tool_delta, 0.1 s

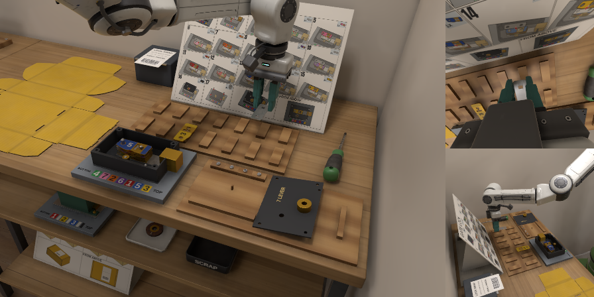R 116 439 774, 0 100 1, 91 0 -40, 25. Base. Camera 1368, 2 60 80, 100 -4 0

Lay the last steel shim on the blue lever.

R458469487500499530475 B500500500
